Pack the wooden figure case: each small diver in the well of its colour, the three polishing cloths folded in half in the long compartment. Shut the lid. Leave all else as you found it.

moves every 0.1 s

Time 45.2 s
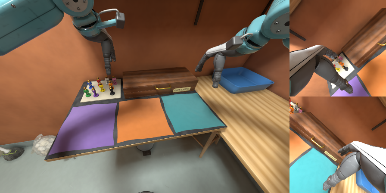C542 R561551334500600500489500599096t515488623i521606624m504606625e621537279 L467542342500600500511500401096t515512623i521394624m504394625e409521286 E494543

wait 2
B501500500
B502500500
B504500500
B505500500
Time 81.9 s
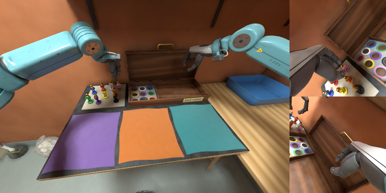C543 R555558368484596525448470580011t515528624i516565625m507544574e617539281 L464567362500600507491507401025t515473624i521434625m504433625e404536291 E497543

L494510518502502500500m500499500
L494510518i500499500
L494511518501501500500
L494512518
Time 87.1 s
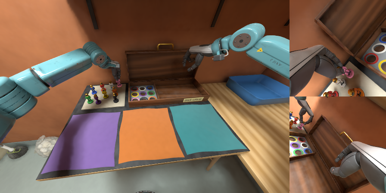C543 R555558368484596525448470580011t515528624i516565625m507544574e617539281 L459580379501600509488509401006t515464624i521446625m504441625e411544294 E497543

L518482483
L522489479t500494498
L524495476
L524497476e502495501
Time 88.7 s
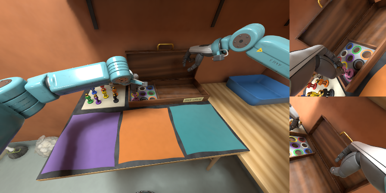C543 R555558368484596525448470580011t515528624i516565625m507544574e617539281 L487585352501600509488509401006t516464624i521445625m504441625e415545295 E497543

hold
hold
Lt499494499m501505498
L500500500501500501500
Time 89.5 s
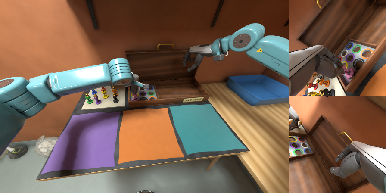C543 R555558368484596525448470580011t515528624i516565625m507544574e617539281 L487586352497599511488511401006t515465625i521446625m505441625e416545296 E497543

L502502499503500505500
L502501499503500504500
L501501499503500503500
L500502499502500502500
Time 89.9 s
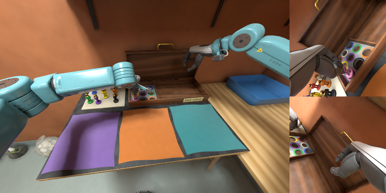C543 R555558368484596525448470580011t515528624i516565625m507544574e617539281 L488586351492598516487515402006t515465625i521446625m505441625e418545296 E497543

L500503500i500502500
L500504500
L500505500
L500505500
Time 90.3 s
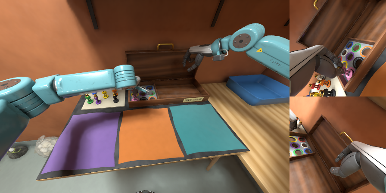C543 R555558368484596525448470580011t515528624i516565625m507544574e617539281 L488588351491598516487515402006t515465625i521445626m505441625e418546296 E497543

L500505500
L500505500
L500505500
hold
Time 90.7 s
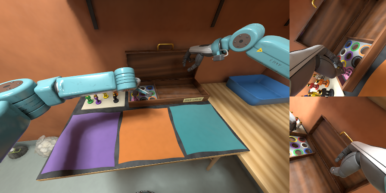C543 R555558368484596525448470580011t515528624i516565625m507544574e617539281 L488590351491598516487515402006t515465625i521445626m505441625e418547296 E497543

L500501500
Lt500493497i499503498m500505497
hold
Lt500492497
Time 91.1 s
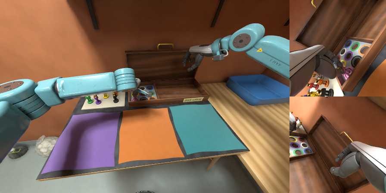C543 R555558368484596525448470580011t515528624i516565625m507544574e617539281 L488590351491598516487515402006t515465624i521446625m504441625e419547296 E497543

Lt500494498i500502499m500504498
Lt500498500i500501500m500501500
Lt500501500i500500501m500499500
Lt500502500i500499500
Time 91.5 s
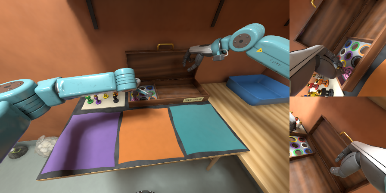C543 R555558368484596525448470580011t515528624i516565625m507544574e617539281 L488590351491598516487515402008t515466624i521445626m504440625e418547296 E497543

Lt500502500i500498500m500498500
Lt500502500i500497499m500497500
Lt500505500i500492500m500494500
Lt500507500i500489500m500493500
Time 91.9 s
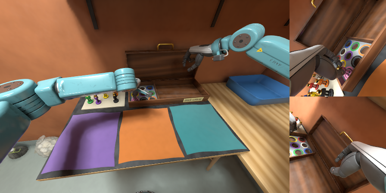C543 R555558368484596525448470580011t515528624i516565625m507544574e617539281 L488590351491598516487515402016t515469624i521440625m504436625e418547296 E497543

Lm500495500
hold
hold
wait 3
L500495500
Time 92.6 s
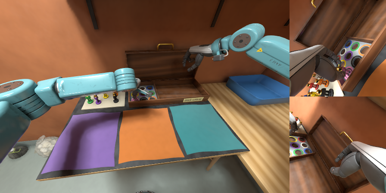C543 R555558368484596525448470580011t515528624i516565625m507544574e617539281 L488590351491598516487515402026t515474624i521432625m504432625e418547296 E497543

L500489500
L498481501499500499500
L496477502497500497500e494486499
L488479506495500494500
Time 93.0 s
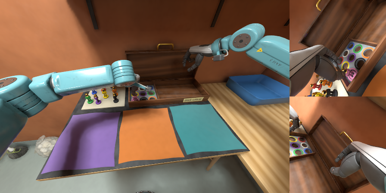C543 R555558368484596525448470580011t515528624i516565625m507544574e617539281 L487584351493599515487514402026t515474624i521432625m504432625e417543296 E497543

L481484509494500492500
L473492512496500494500
L468497514498500497500
L466500515
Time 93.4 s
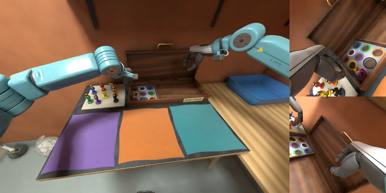C543 R555558368484596525448470580011t515528624i516565625m507544574e617539281 L477579356501600509488509401026t515474624i521432625m504432625e409542293 E497543

L466501515
L466501515
L467501514e483498490
L470505513
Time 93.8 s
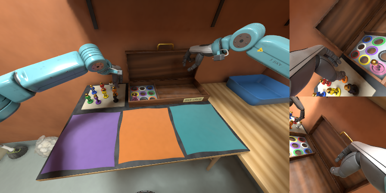C543 R555558368484596525448470580011t515528624i516565625m507544574e617539281 L465579361501600508488508401026t515474624i521432625m504432625e402543289 E497543

L474509511
L482511508
L488508506
L495505502
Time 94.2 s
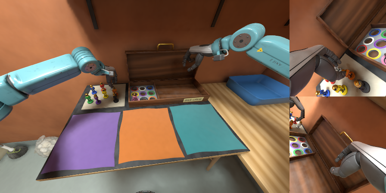C543 R555558368484596525448470580011t515528624i516565625m507544574e617539281 L455583366501600508488509401026t515474624i521432625m504432625e398545287 E497543

hold
L500500500
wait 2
L500502500
L501504500
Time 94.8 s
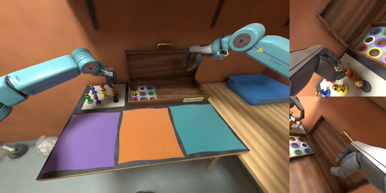C543 R555558368484596525448470580011t515528624i516565625m507544574e617539281 L454584366501600509488509401026t515474624i521432625m504432625e398545287 E497543

L501507500
L501509500
L500511500
L500511500
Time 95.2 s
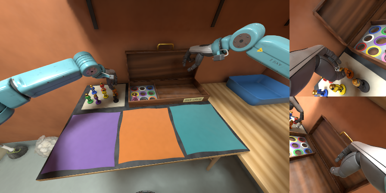C543 R555558368484596525448470580011t515528624i516565625m507544574e617539281 L455587366501600509488509401026t515474624i521432625m504432625e398547287 E497543

L500509500
L500505500
L500502500
L500501500
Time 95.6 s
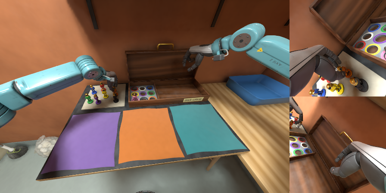C543 R555558368484596525448470580011t515528624i516565625m507544574e617539281 L455590366501600509488509401026t515474624i521432625m504432625e398548287 E497543

hold
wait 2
Lt500496500i500504500m500504500
hold
Lt500496500i500504500m500504500
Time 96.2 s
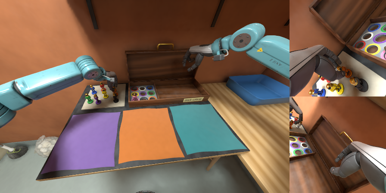C543 R555558368484596525448470580011t515528624i516565625m507544574e617539281 L454590366501600509488509401021t515471624i521435625m504435625e398548287 E497543

Lt500496500i500504500m500504500
Li500504500m500504500
Lt500497500i500504500m500504500
Lt500497500i500505500m500504500
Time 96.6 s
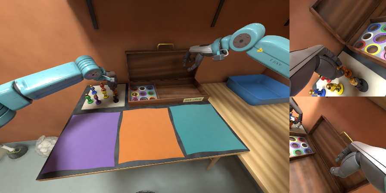C543 R555558368484596525448470580011t515528624i516565625m507544574e617539281 L454590366501600509488509401013t515468624i521440625m504439625e398548287 E497543

Lt500496500i500505500m500504500
Lt500501500i500505500m500499500
Li500505500m500499500
Lt500497499i500501499m500502499
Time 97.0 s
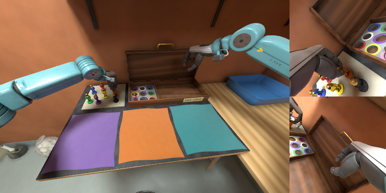C543 R555558368484596525448470580011t515528624i516565625m507544574e617539281 L454590366501600509488509401011t515468624i521444626m504440625e398548287 E497543

Lt500491498i500502498m500504499
Li500501499m500503499
Lt500494499
Li500503499m500503499
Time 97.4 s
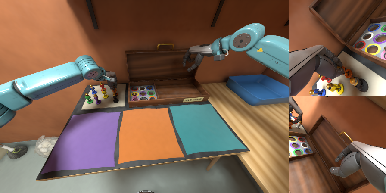C543 R555558368484596525448470580011t515528624i516565625m507544574e617539281 L454590366501600509488509401007t516464624i521444625m504441625e398548287 E497543

Lt500495499i500504499
Lt500494498
hold
hold
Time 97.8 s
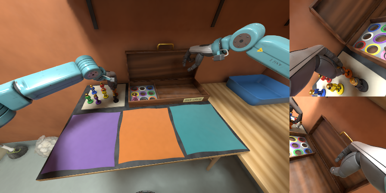C543 R555558368484596525448470580011t515528624i516565625m507544574e617539281 L454590366501600509488509401006t516464624i521445625m504441625e398548287 E497543

L500496500
L500490500
L501481500
L503475499
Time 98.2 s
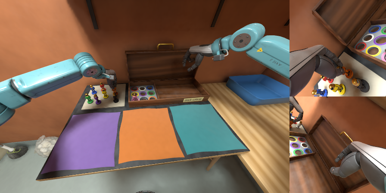C543 R555558368484596525448470580011t515528624i516565625m507544574e617539281 L455587366501600509488509401006t516464624i521445625m504441625e398547287 E497543

L508472498
L514473497e507484505
L522481496
L529489495
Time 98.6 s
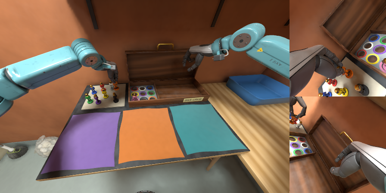C543 R555558368484596525448470580011t515528624i516565625m507544574e617539281 L460576365501600509488509401006t516464624i521445625m504441625e401541289 E497543

L533494494
L533496493
L533498493
L533498494t500495499m501504499
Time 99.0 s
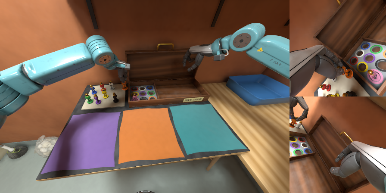C543 R555558368484596525448470580011t515528624i516565625m507544574e617539281 L474574362501600509488509401006t516464624i521445625m504441625e410540293 E497543

L533499494e522495508
L533499494
L533500493
L533501493t500494498m500504498
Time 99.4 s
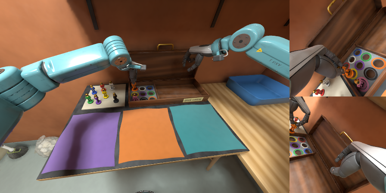C543 R555558368484596525448470580011t515528624i516565625m507544574e617539281 L488574360501600509488509401006t516465624i521445625m504441626e420539297 E497543

L533501494
L532501494
L533502493
L532504493e525498503
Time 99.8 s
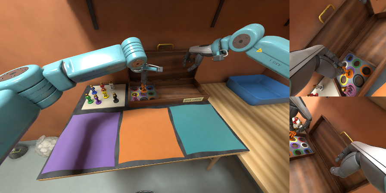C543 R555558368484596525448471580011t515528624i516565625m507544574e617539281 L501574357501600509488509401006t516464624i521445625m504442625e431539299 E497543

L531507494t500493498e525499502
L527511495m500505498e524503502
L519519496i499503499e515509501
L509524498
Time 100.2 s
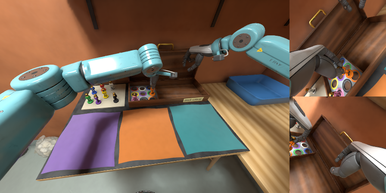C543 R555558368484596525448470580011t515528624i516565625m507544574e617539281 L512579354501600508488508401006t516464624i521445625m504442625e440540300 E497543

L503520500
L501514500i500504498
L500507500
Lt500492497m501505497
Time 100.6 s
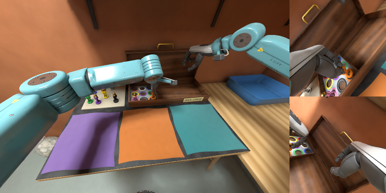C543 R555558368484596525448470580011t515528624i516565625m507544574e617539281 L513585354501600509488509401005t516464624i521446625m504442625e441543300 E497543

hold
hold
L500500500501500501500
L501501500502500502500
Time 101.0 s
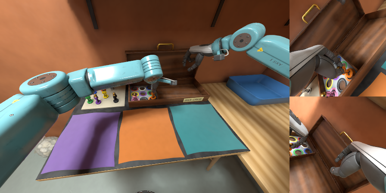C543 R555558368484596525448470580011t515528624i516565625m507544574e617539281 L513585354501600509488509401005t516464624i521446624m504442625e441543300 E497543

L501501499502500503500
L501502499502500504500
L502502499503500505500
L502502499503500505500
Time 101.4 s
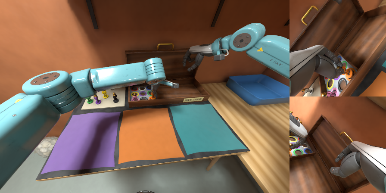C543 R555558368484596525448470580011t515528624i516565625m507544574e617539281 L514586354495599512487512402005t516464624i521446624m504442625e443543300 E497543

L501501500503500504500
L500501500
L500502500501500501500
L500503499
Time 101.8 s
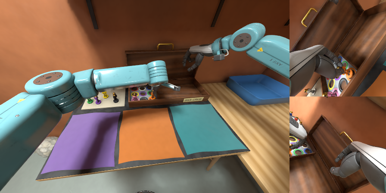C543 R555558368484596525448470580011t515528624i516565625m507544574e617539281 L513587354491598515487514402005t516464624i521446624m504442625e444543300 E497543

L501504499
L500505500
L500506500
L500506500
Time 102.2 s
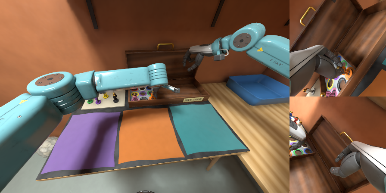C543 R555558368484596525448470580011t515528624i516565625m507544574e617539281 L514589354491598515487514402005t516464624i521446624m504442625e444544300 E497543

L500505500
L500504500
hold
hold
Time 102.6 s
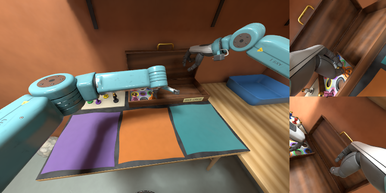C543 R555558368484596525448470580011t515528624i516565625m507544574e617539281 L514590354491598515487514402005t516464624i521446624m504442625e444545300 E497543

hold
Lt500496499i500501500m500503499
Lt500501500i500501500m500501500
Li500499500m500499500
Lt500502500i500498500m500498500
Lt500502500i500497500m500497500
